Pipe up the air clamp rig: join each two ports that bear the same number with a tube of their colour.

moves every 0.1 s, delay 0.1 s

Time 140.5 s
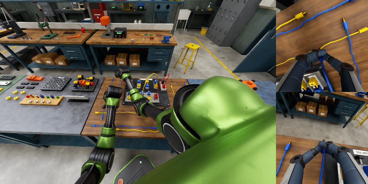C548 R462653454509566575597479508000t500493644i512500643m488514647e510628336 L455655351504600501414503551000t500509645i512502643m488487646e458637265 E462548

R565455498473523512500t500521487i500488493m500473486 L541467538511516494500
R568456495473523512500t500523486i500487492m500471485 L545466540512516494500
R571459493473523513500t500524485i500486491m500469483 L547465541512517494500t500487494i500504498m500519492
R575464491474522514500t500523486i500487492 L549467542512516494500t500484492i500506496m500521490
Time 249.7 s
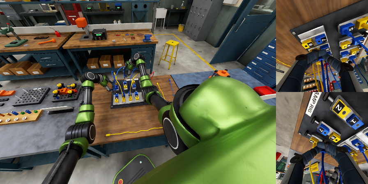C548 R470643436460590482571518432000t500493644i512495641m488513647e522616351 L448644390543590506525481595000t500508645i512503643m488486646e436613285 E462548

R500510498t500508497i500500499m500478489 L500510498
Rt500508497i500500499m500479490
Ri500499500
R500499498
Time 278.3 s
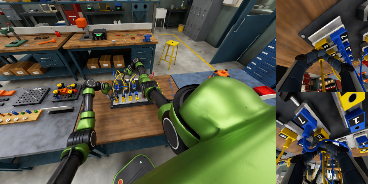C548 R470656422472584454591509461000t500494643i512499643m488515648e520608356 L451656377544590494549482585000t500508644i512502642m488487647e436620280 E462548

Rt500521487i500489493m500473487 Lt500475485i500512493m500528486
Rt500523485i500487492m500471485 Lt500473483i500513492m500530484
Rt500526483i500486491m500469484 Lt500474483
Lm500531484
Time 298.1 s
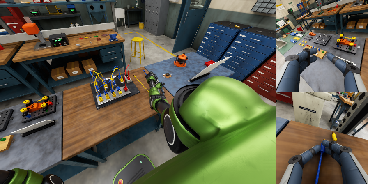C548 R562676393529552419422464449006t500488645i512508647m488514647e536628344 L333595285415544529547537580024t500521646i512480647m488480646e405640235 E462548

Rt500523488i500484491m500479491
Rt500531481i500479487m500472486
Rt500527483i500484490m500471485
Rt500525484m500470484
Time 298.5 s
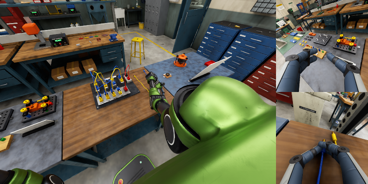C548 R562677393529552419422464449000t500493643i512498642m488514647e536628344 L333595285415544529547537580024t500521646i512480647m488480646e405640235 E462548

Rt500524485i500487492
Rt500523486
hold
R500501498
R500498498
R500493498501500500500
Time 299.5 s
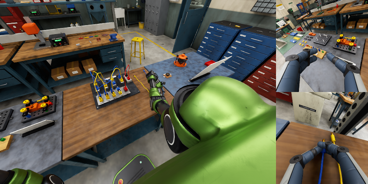C548 R562674393527554420422464449000t500494642i512497641m488514647e536629342 L333595285415544529547538580024t500521646i512480647m488480646e405640235 E462548

R498474506530501510500i500499500m500482492
R499478506533500511500
R499482505535499512500
R499485504535498512500
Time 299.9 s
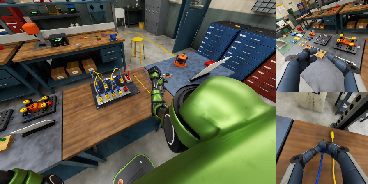C548 R561665396519579442425474439000t500492644i512499643m488513647e538637334 L333595285415544529547538580024t500521646i512480647m488480646e405640235 E462548

R499488502534498512500
R500489501531498511500
R500491499525499509500
R499493499518499507500
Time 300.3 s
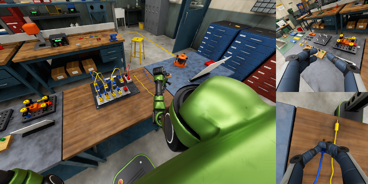C548 R560662398509596473428488431000t500492644i512499643m488513647e540645322 L333595285415544529547538580024t500521646i512480647m488480646e405640235 E462548

R499496499511499504500
hold
hold
R501500499
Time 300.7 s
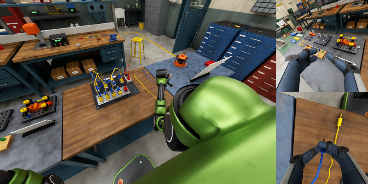C548 R560660399502600494430497429000t500492644i512499643m488513647e541648316 L333595285415544529547538580024t500521646i512480647m488480646e405640235 E462548

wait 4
R501500499
hold
hold
R499500499
R497499499 B500499498
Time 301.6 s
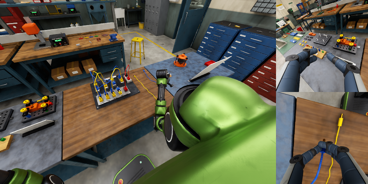C548 R560660399502600494430497428000t500492644i512499643m488513647e541648316 L333595285415544529547538580024t500521646i512480647m488480646e405640235 E462548

R493499499 B501498496
R490499499500499500500 B501497494
R486500499500498500500 B501496492
R483500498500497500500 B502495490
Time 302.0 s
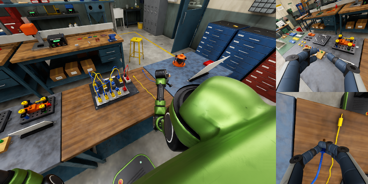C548 R558660399502600494431497428000t500492644i512499643m488513647e540648316 L333595285415544529547537580024t500521646i512480647m488480646e405640235 E462548

R479499497500497500500 B502494488
R475499497500496501500 B502493486
R472499497500496501500 B503492485
R469499496500496501500m500481491 B503491483
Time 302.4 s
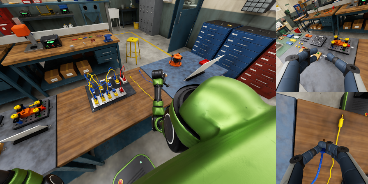C548 R551660399503600494433497426000t500492644i512499643m488513647e538648315 L333595285415544529547537580024t500521646i512480647m488480646e405640234 E462548

R466500495500496500500 B503491482
R464500494500495500500 B503490480
R462499493500495500500 B504490479
R460499493500494500500 B504489478
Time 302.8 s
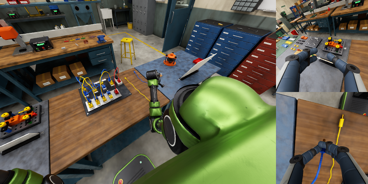C548 R539660397503600494437497422000t500492644i512499643m488513647e534649313 L333595285415544529547537580024t500521646i512480647m488480646e405640234 E462548

R458499492500494501500 B504488477
R456499490500494501500 B504488476
R456500489500494501500 B504488476
R455500488500494500500 B504488476
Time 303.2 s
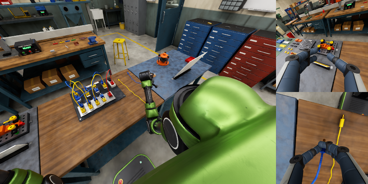C548 R525660394503600494443497418000t500492644i512499643m488513647e529649312 L333595285415544529547538580024t500521646i512480647m488480646e405640233 E462548

R454499487500494500500 B504487475
R454499487500493500500 B504487475
R455499486500494501500 B504487475
R456499485500494501500 B504488476
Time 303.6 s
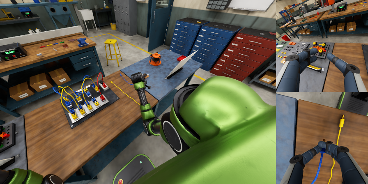C548 R510660391504600494449497414000t500492644i512499643m488513647e525650310 L333595285415544529547538580024t500521646i512480647m488480646e405640234 E462548

R457499484500494501500 B504488476
R458499484500494500500 B504489477
R460500484500494500500 B504489478
R462500484500494500500 B503489479
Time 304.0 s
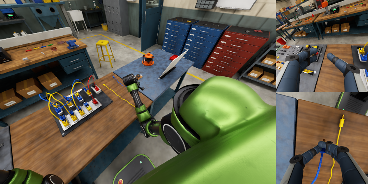C548 R496660386504600495455497411000t500492644i512499643m488513647e520649308 L333595285415544529547538580024t500521646i512480647m488480646e405640234 E462548

R464499484500495501500 B503489480
R467499485500495501500 B503491481
R470499485500495501500 B503492483
R472499486500496500500 B503492484
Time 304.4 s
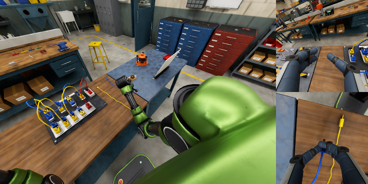C548 R484660381504600495460497408000t500492644i512499643m488513647e516649307 L333595285415544529547538580024t500521646i512480647m488480646e405640234 E462548

R475499487500496500500 B503492486
R479499489500497500500 B502494488
R482500490500497500500 B501495490
R485499491 B501496491
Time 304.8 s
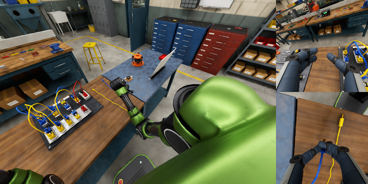C548 R475660377504600495464497407000t500492644i512499643m488513647e513649305 L333595285415544529547538580024t500521646i512480647m488480646e405640234 E462548

R488499492500498501500 B501497493
R492499495 B501498495
R495499497
R497499497500499500500
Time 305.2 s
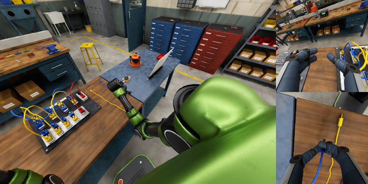C548 R471660375504600495466497406000t500492644i512499643m488513647e512648305 L333595285415544529547537580024t500521646i512480647m488480646e405640235 E462548

R497499497 B501499498
R496499495 B502498496
R494500494500499500500 B502497494
R491500493500498500500 B503497492
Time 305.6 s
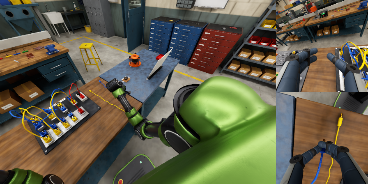C548 R470660374504600495467497406000t500492644i512499643m488513647e512648305 L333595285415544529547537580024t500521646i512480647m488480646e405640235 E462548

R488500490500497500500 B504496490
R485499488500497500500 B505496488
R482500486500497500500 B505495486
R481499484500496500500 B505494485
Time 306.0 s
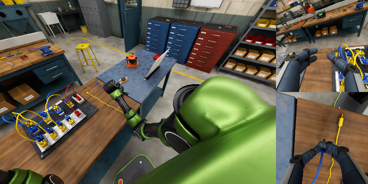C548 R466660371505600495470497405000t500492644i512499643m488513647e510648304 L333595285415544529547537580024t500521646i512480647m488480646e405640234 E462548

R479499482500496500500 B506493483
R477499480500495501500 B507493482
R475500478500495501500 B507492480
R473500476500494500500 B507492479
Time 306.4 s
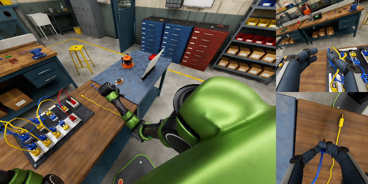C548 R459660366505600496473497404000t500492644i512499643m488513647e508648302 L333595285415544529547537580024t500521646i512480647m488480646e405640235 E462548

R473500474500494500500 B508491478
R472499473499494500500 B509491477
R471499472499494501500 B509491476
R471499471499494501500 B509491476
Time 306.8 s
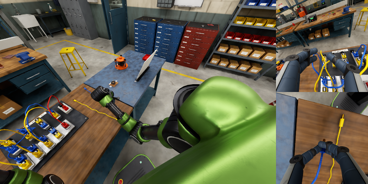C548 R449660357506600496481497402000t500492644i512499643m488513647e504648299 L333595285415544529547537580024t500521646i512480647m488480646e405640234 E462548

R471499469500494501500t500508497m500480490 B509490476
R472499468500494500500 B509490475
R473500467500494500500 B509490475
R473500467500494500500 B509491475
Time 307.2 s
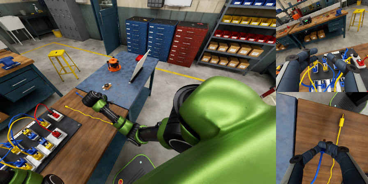C548 R439660347506600496488497401000t500491644i512499643m488513647e500647295 L333595285415544529547537580024t500521646i512480647m488480646e405640233 E462548

R473499467500494501500 B509491476
R474499468500494501500 B508491476
R476499468500494500500 B508491477
R478499468500494500500 B508491478
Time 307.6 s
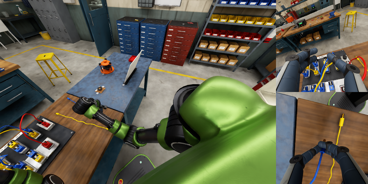C548 R431660337506600497494497400000t500491644i512499643m488513646e497646292 L333595285415544529547537580024t500521646i512480647m488480646e406640235 E462548

R480499469499494500500 B508491479
R481499471499494501500 B507492480
R482499473500495501500 B507493481
R484499474500496501500 B506494483
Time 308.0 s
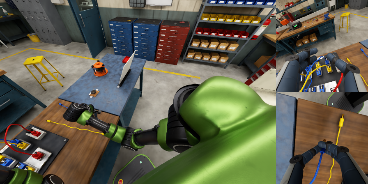C548 R423660326506600497501497400000t500491644i512499643m488513646e493644288 L333595285415544529547537580024t500521646i512480647m488480646e405640234 E462548

R486499476500496500500 B506494485
R488499478500496500500 B505495487
R490499481 B504495488
R491500484500497500500 B503496489
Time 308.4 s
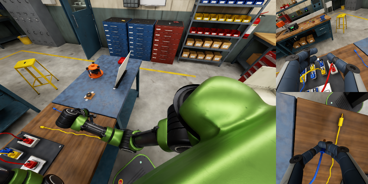C548 R418660318506600497506497400000t500491644i512499643m488513646e491643286 L333595285415544529547537580024t500521646i512480647m488480646e405640234 E462548

R494499487 B503497491
R495499489500498501500 B503498494
R497499493 B502498497
R498499496500499500500 B501499498
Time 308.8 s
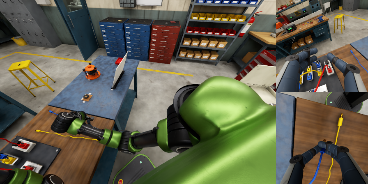C548 R415660314506600498509497400000t500491644i512499643m488513646e489643284 L333595285415544529547537580024t500521646i512480647m488480646e405640235 E462548

R500499498
hold
hold
hold
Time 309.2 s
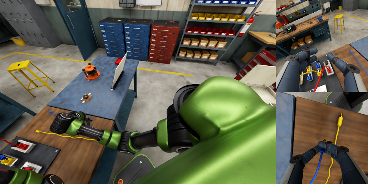C548 R414660313506600498509497400000t500491644i512499643m488513646e489642284 L333595285415544529547537580024t500521646i512480647m488480646e406640235 E462548

Rt500510496m500481491
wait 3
E509500
E530499
E559498
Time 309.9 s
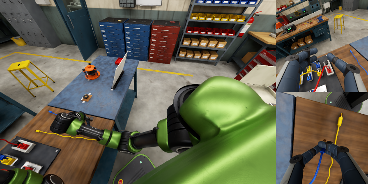C548 R415660314506600498509497400000t500491644i512499643m488513647e489642284 L333595287415544530548537580024t500521646i512480647m488480646e406640236 E463548

E591497
E620496
E643496
E657496
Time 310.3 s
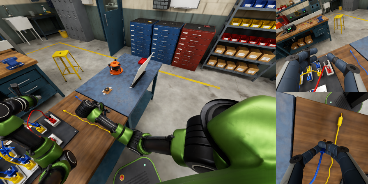C548 R438660333505600496483497401000t500491644i512499643m488513646e503643285 L352595327425544550566537565024t500521646i512480647m488480646e409641260 E477548

E663495
E659495
E646495
E625496
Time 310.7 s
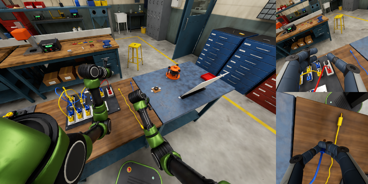C547 R523661349501600493421497439000t500491644i512499643m488513646e538643271 L456595403479544587593537503024t500521646i512480647m488480646e452641315 E520547

E597497
E563499
hold
hold
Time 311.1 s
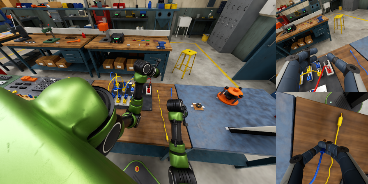C546 R573661327498600494402497481000t500491644i512499643m488513646e552643250 L537596405520544587584537461024t500521646i512480647m488480646e495641328 E546546

hold
hold
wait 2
L501500499t500499500i500501500
L506504501t500497499i500503499m500502499
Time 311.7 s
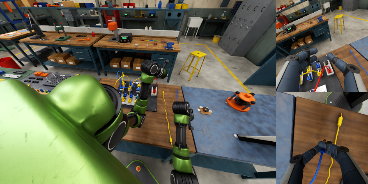C546 R578661324498600494401497485000t500491644i512499643m488513647e553643247 L545596403524544586582537458024t500521646i512480647m488480646e499641328 E549546

L513510505499500500500t500486495i500511497m500510497
L526521510498499499500t500497499i500503499m500502499
L537531515497498499500t500487495i500510497m500510497
L546539518497498499500t500505503i500497502m500498502
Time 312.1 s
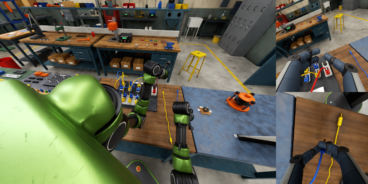C546 R578661324498600494401497485000t500491644i512499643m488513647e553643248 L551600406524545586583536457011t500514643i512486645m488485645e500642327 E549546

L550544520498497500500t500496499i500504499m500504499
L551546519t500508503i500494502m500496502
L552548518501498501500t500505502
L552548517502500501500m500496502
